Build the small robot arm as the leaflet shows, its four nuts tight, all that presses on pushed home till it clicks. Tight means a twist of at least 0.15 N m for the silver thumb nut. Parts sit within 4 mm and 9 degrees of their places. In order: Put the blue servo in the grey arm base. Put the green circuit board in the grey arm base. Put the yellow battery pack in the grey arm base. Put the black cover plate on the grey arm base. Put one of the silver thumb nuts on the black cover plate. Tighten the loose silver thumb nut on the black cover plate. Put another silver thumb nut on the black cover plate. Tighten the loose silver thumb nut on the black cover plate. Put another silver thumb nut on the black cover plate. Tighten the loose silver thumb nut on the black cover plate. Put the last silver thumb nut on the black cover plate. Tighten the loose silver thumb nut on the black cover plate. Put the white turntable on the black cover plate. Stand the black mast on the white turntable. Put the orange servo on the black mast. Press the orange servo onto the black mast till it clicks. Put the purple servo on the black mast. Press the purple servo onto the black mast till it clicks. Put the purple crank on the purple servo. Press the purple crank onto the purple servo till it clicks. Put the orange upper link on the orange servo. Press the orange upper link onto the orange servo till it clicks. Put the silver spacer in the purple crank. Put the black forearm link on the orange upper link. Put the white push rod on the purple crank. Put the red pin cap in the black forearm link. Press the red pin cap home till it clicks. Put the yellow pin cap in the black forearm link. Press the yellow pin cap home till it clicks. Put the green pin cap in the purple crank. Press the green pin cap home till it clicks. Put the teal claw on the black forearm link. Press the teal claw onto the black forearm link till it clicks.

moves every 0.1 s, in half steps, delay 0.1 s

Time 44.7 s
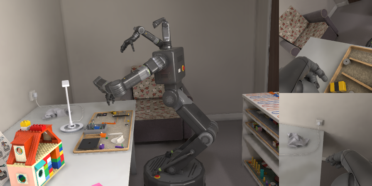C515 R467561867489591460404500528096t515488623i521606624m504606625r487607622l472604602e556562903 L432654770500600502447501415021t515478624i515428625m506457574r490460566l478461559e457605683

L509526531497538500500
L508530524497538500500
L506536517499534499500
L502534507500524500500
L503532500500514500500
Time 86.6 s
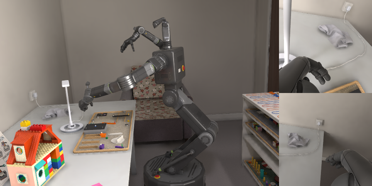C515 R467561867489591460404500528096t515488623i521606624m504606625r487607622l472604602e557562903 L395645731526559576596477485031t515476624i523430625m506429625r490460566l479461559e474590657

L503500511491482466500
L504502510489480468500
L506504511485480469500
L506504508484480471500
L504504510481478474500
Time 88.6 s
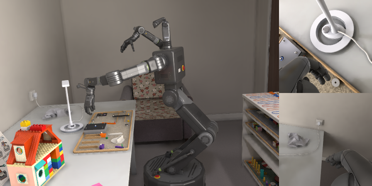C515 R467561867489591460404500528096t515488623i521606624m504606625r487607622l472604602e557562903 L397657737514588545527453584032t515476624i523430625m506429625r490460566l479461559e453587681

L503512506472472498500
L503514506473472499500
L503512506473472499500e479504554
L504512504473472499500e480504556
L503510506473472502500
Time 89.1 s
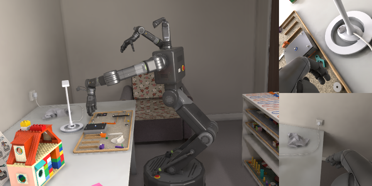C515 R467561867489591460404500528096t515488623i521606624m504606625r487607622l472604602e557562903 L397661737506597524503475597032t515476624i523430625m506429625r490460566l479461559e447589693

L503510506472472504500
L503510503473474502500
L503510503477476503500
L501516501483482503500
L501520501489490503500
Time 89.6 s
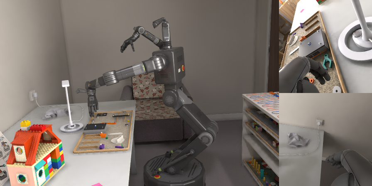C515 R467561867489591460404500528096t515488623i521606624m504606625r487607622l472604602e557562903 L398664738501600505483496598032t515476624i523430625m506429625r490460566l479461559e444591707

L501514499
L501504499
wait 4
L501498499
hold
hold
L501512499
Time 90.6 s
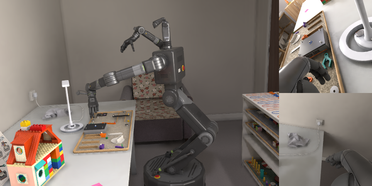C515 R467561867489591460404500528096t515488623i521606624m504606625r487607622l472604602e557562903 L398667738500600500478500598032t515476624i523430625m506429625r490460566l479461559e444594711

L501524499501498499500
L501524499
L501518499
L501514499
L501514499
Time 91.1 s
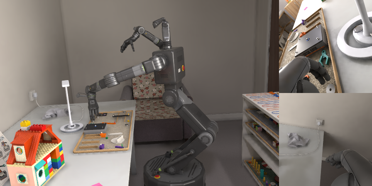C515 R467561867489591460404500528096t515488623i521606624m504606625r487607622l472604602e557562903 L398672738501600500477500597032t515476624i523430625m506429625r490460566l479461559e445596713

L501510499
L501508499
L501504499
hold
hold
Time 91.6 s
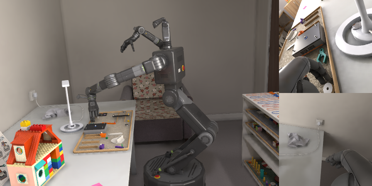C515 R467561867489591460404500528096t515488623i521606624m504606625r487607622l472604602e557562903 L397675738500600500477500597032t515476624i523430625m506429625r490460566l479461559e445598714

Lt500496500i500504500m500505500
hold
Lt500496500i500504500m500505500
Lt500497500i500504500m500505500
Lt500497500i500504500m500505500
Lt500497500i500504500m500506500
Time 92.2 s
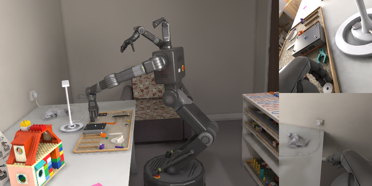C515 R467561867489591460404500528096t515488623i521606624m504606625r487607622l472604602e557562903 L398675738500600500477500597023t515472624i523434625m506435625r490460566l479461559e445598714

Lt500501500m500500499
Lt500496499i500501499m500502498
Lt501491498i500502499m500504498r500500498l500500498
Lt501487497i500504499m500505498r500500497
L501496499t501489497r500500497l501500497
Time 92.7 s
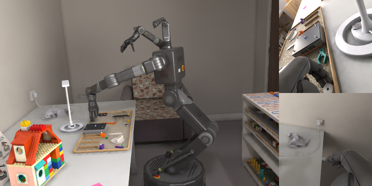C515 R467561867489591460404500528096t515488623i521606624m504606625r487607622l472604602e557562903 L397675738500600500477500597019t515472624i523437625m506438625r490460566l479461559e445598714

L501490499i499506498m500506498r500500497
L501484499r500500497l501499498
L501480499r500500497l500500498
L501476499t501489497i499505499r500500497l500500498
L500474500
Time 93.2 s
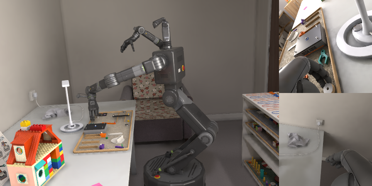C515 R467561867489591460404500528096t515488623i521606624m504606625r487607622l472604602e557562903 L398673738500600500477500597017t515470624i524438625m506438625r490460561l479460555e445597713

L500478500r500499497l500499498
L501488499
hold
Lr500499499l500499499
hold
L501496499
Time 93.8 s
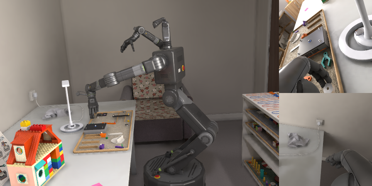C515 R467561867489591460404500528096t515488623i521606624m504606625r487607622l472604602e557562903 L397669738500600500477500597017t515470624i524437625m506438625r490459557l478459552e445595712

L506486494504504501500r499499499l500499499e498484482
L512474487509508503500
L526470467511510505500
L540474447516512507500
L548480424514510508500
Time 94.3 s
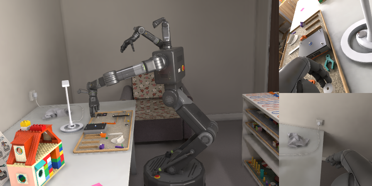C515 R467561867489591460404500528096t515488623i521606624m504606625r487607622l472604602e557562903 L401664734498600506483494598017t515470624i524437625m506438625r490458556l478458551e445591703

L547486410512508508500
L537492400507504507500
L523494395504498507500
L507494394499494507500
L492494396494490506500e536484451
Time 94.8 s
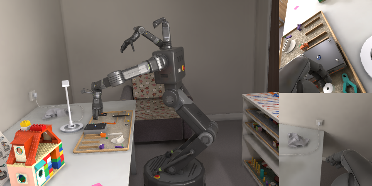C515 R467561867489591460404500528096t515488623i521606624m504606625r487607622l472604602e557562903 L409662710491599514487485598017t515470624i524437625m506438625r490458556l478458551e457587674

L478494396490486504500e523486470
L467490402487484502500e510488487
L460484409486484498500
L458478419486488495500
L469478437490496488500
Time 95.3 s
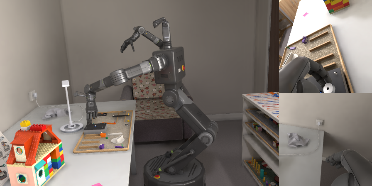C515 R467561867489591460404500528096t515488623i521606624m504606625r487607622l472604602e557562903 L401660685489599504476494597017t515470624i524437625m506438625r490458556l478458551e462583667

L482486455494502483500
L494504478497504486500
L500518492498504493500
L503516500
hold
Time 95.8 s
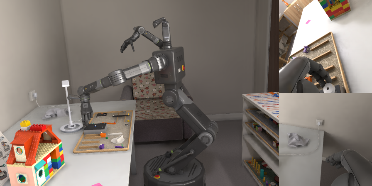C515 R467561867489591460404500528096t515488623i521606624m504606625r487607622l472604602e557562903 L398660676499600500477500597017t515470624i524437625m506438625r490458556l478458551e459584670

hold
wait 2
L501502501
L501508501501500499500
L503510503
L503508503
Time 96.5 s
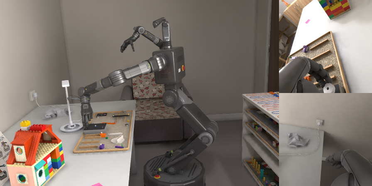C515 R467561867489591460404500528096t515488623i521606624m504606625r487607622l472604602e557562903 L398662676499600500477500597017t515470624i524437625m506438625r490458556l478458551e459585671

L503504503
hold
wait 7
L503500500499500499500
L503502500
L501502501
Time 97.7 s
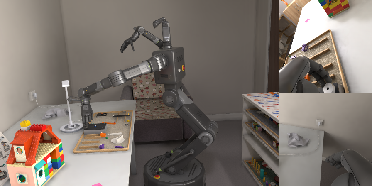C515 R467561867489591460404500528096t515488623i521606624m504606625r487607622l472604602e557562903 L398663677500600500477500597017t515470624i524437625m506438625r490458556l478458551e459586671

L501502501
L501502501
L503502500
hold
L501500499
